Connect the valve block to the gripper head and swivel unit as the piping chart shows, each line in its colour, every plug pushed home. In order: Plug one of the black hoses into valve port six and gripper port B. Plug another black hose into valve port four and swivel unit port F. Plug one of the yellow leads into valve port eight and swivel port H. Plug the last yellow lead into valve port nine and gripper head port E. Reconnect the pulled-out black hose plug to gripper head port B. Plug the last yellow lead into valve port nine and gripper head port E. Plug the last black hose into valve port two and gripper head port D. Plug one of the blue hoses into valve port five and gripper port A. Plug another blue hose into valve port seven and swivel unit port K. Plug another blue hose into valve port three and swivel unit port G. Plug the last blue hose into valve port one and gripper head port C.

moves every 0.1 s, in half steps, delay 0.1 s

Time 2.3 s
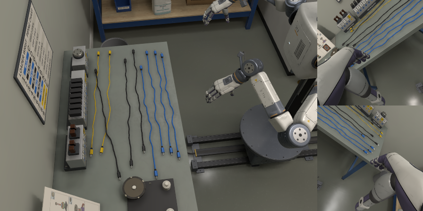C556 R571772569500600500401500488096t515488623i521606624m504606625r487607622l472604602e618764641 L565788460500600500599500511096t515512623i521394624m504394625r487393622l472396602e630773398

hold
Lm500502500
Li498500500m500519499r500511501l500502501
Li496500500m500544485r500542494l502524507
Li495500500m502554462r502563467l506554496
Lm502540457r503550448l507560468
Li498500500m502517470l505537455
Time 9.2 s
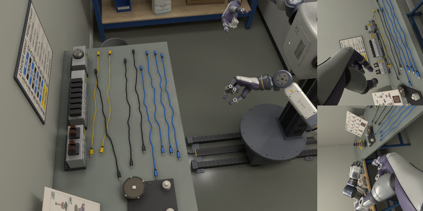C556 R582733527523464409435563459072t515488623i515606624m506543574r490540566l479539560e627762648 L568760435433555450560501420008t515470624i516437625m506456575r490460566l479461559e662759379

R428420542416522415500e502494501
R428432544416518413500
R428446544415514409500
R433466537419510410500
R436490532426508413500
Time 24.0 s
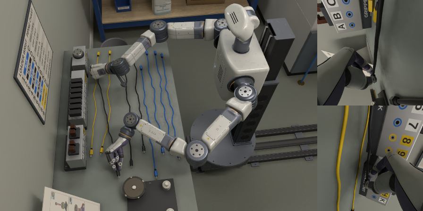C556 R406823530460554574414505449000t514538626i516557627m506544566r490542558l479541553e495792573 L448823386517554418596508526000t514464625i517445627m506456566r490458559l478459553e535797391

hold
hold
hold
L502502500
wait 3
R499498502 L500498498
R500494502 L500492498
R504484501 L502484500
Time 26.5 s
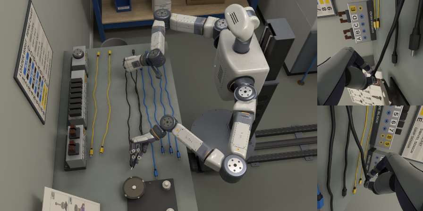C556 R451812531455555571418506443000t513538625i516556627m506545563r490543556l478542551e499788593 L468812391470554422595507469000t514465626i516446626m506456564r490457557l478459551e569789370

R457484473499466494500t502511496i502488496l501500501 L453486491498538492500t502487496i502511496
R452488470499464494500t502513496i502487496m500500501 L449488492500538492500t502486496i502513496m501500500
R450486464499462494500t502514496i502485495 L448486496500540492500t502485495i501514495m500500498r500499499l500500499
R452486462501460494500t503515496i503485495m500500499 L449484500498540492500t502485495i502516494
R455486459501460496500t503516495i503483494m500500499l500500499 L450486504496540493500t503483495i503517494r500499498l500499499
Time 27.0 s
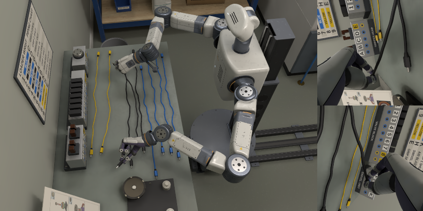C556 R439808523439558554440510421000t514538625i516556627m506545564r490543556l479542552e500786596 L455808390450556435579500439000t513463625i516445627m507456564r490457557l479459552e571786369

R457488457499462496500 L452490507496540493500i503517494m500499499
R460494452499462496500 L454494513498540492500
R461496448499462496500 L454494515498538492500
R464498445499460496500 L457498518496538493500
R468498442499460496500e490488474 L458498522496540493500
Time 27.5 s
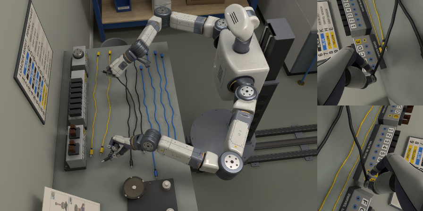C556 R428806510427560532469512406000t514538625i516556627m506545563r490543556l478542551e499785594 L442806393434559453554493416000t514463625i516444627m506455563r490457556l478458551e564785371

R471500439501460498500e488490468 L461500526497540495500t502485495i502516494
R473500439501462498500 L464500529497540495500t502486495i502515495
R475504438500464498500 L466504529495538495500t502488496i502514496
R476504442500466498500 L468504528495536495500t502491497i502511497m500501501r499500501
R477516456501474498500 L470514521495526495500m500501502r500501502l500501501
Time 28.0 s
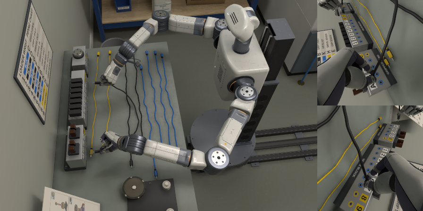C556 R421806494422562507502514401000t514538625i516556627m506545563r490543556l478542551e497783585 L432806401425561476521488403000t513464625i516445626m506455563r490457556l478458551e551786377

R477522471502484500500 L473522515495516497500m500501503l500501502e466498522
R480524486502492500500 L477522507498508499500r500501502e475498516
R486518495t502513496i502487496 L484516502498504500500e484506512
R494510499t502510497i502490497m500500501l500500501 L493510497e491510506
Rm500499502r500500501l500499502 Le498498500
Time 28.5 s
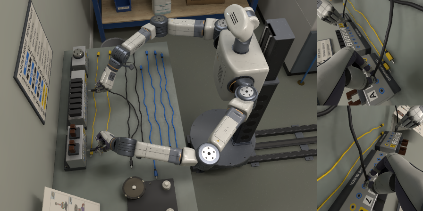C556 R416811488422563500513515402000t514538625i516557627m506545563r490543556l478542551e495786577 L426811404424562482510485402000t513465625i517446626m506456566r490458559l478459553e543787382

Ri501489497m500499503r500499502l501499502 L502502500
Rr500499502l501499502
hold
hold
L500498500
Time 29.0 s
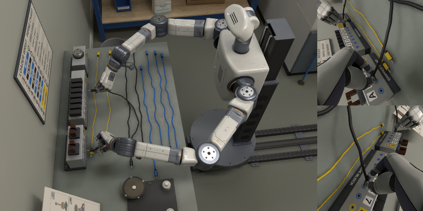C556 R416811488422562500513515402000t514537626i516556627m506544566r490542559l479540553e495786577 L426811404424562482510485402000t513465625i517446626m506456566r490458559l478459553e543787382

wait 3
R498508499501500504500 L499506502499498502500
R497516497499498506500 L495514505499498506500
R497522495500498508500 L494524508500498508500
R495522495498500509500 L493524506498498511500
R493516496499500506500 L493516504
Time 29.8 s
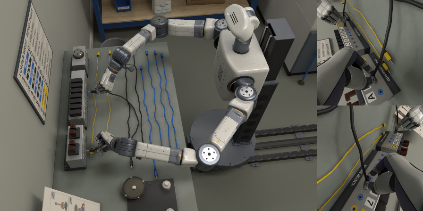C556 R415814487420560499513516402000t514537626i516556627m506544566r490542559l479540553e495788577 L425813404422559481512485402000t513465625i517446626m506456566r490458559l478459553e543788382

R491508498 L492508500
R492500500 L491502498500500502500
R493500504 L493500496
R493500506 L494500493
R493500506 L497500495
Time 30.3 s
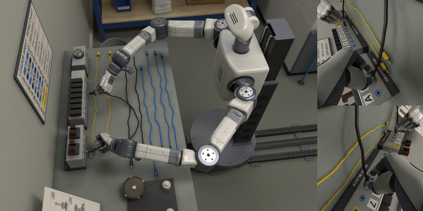C556 R413816487418557499512516402000t514537626i516556627m506544566r490542559l479540553e495789577 L423816404420556480513484402000t513465625i517446626m506456566r490458559l478459553e543790383

R495500503499500504500 L497500497497500503500
R496500501498498511500 L496502499492502508500
R498504500498498519500 L499504502485506514500
R498506499497498523500 L499506504480508521500
R498508499496496528500t502512497i502489497m500500501 L499506504479508524500m500500501l501500501
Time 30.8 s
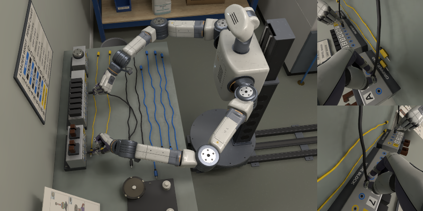C556 R412816488414551498512516402000t514537626i516556627m506544566r490542559l479540553e496791578 L423816404416551479512480403000t514465626i517446626m506456566r490458559l478459553e544791382

R498506500496496528500t502513496i502487496m500501500 L500506500479508524500
R499506502497498523500t501515496i502486496m500500499r500501499l500501499 L498506500480508519500
R496504501498498519500t501516495i502485495m500500498r500501498 L498506500485506516500
R496502501t502517495i503484495m500500498l500501498 L498504500492504510500
Rt502519494m500501498r499501498e500496502 Lt501487496i501511496m500500499l500500499
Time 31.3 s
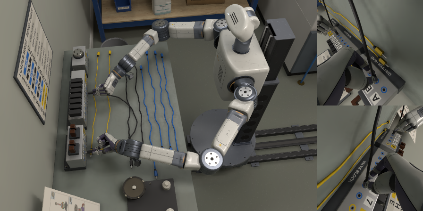C556 R412817487406532494511516402000t514536626i516554626m506544565r490542558l478541553e498798582 L422816404408531477511465407000t514465626i517446626m506456567r490458559l479459554e548795380

L498500500t501488497i501510497
Lt502487496i502511496r500500499
Lt501486496i502513496m500500499
Lt501487496i502512496m500500498r500499498l500500499
Lt501489497i501510497m500500499r500500499
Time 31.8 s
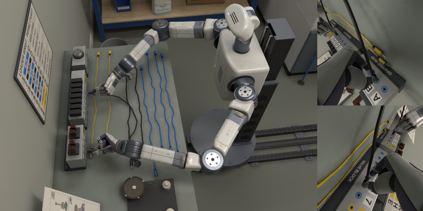C556 R412817487405531494512516402000t514536626i518554626m506545563r489543556l478542551e498798583 L422816404407529478511464407000t514464625i516445627m506456566r490458559l478459553e548795380

Lt502487497i502511497
R498500499 L497500497t502485496i502512496
R495498497 L495500497t501484495i502513495m500499499r500499499
R491500498 L493502497t501484495i502515495l500499499
R487500499 L489502498t502483494i503516494
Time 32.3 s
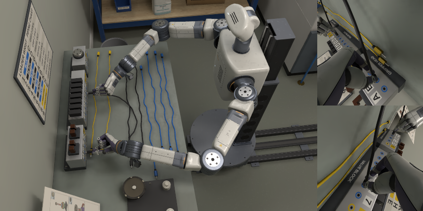C556 R412816487405531494512516402000t514536626i518554626m506545563r489543556l478542551e498798582 L422816404407529478511464407000t514464626i516445626m506456565r490458557l478459552e548795380

R485502499 L487504499i503517494m500500499r500500499
R484502500 L484504500
R484504500 L483504498
R480502501 L483502498
R476504502 L479504499
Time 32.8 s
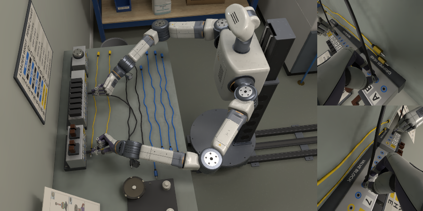C556 R411816487405531494512516402000t514536626i518554626m506545563r489543556l478542551e497797581 L421816404407529478511464407000t515463625i516445627m506455563r490457556l478458551e547795381

R474506502 L477506497
R472508503 L474506496
R468508503 L470506497
R471508501500500500500 L470506497
R474508504
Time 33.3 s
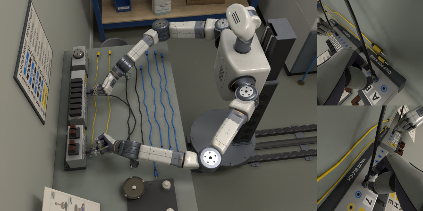C556 R410816487405531493512516402000t514536626i518554626m506545563r489543556l478542551e497796580 L420816404407529478511464407000t516464625i516445627m506455563r490457556l478458551e545796382

hold
R478508503 L481508498
R482508502 L485506497
R486506501 L489506498
R490506502 L493504497
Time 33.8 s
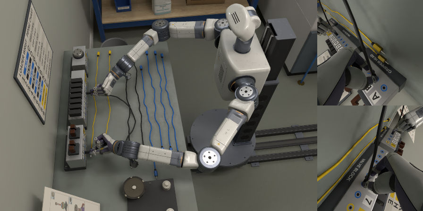C556 R410816487405530493512516402000t514536626i518554627m506545563r489543556l478542551e497796580 L419816404407529478511464407000t516464625i516445626m506455563r490457556l478458551e545796382

R492504502 L496504499
hold
hold
R492504502 L496504499
R494502501t502514496i500488496m500499501r500499501l500500501 L498502499t501487496i502512496m500500501r500500501l501501501
R496498501t502504497i499499498m500499505r501498503 L498498500t500496498i500502498m500501506r500503503l501502503
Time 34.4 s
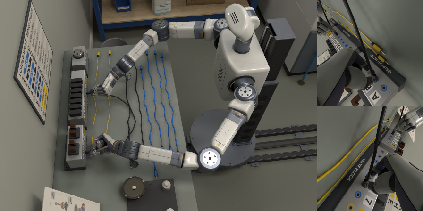C556 R410816487405530493512516402000t514536626i518554627m506545563r489543556l478542551e497797581 L420816404407529478511464407000t515464625i516445626m506455563r490457556l478458551e545796382

R497490503t502495498i498508499m500498510r501497506l501498505 L500490500t500504499i499493499m500501510r500502505l500501505
R500476502t502494499i499509499m500499509r500498508l501498504 L504478499t500506499i499491499r500501508l500502507
R509464502t501493500i499509499 L511464502t499506499i499491499m500501504r500500506
R525456502t500496500i500504500r500501503l500500502 L526454504i499496500m500500502r500500504l501501503e519470483
R536450504t500499500i500501500r500500502 L536450506t500501500i500499500e528472479
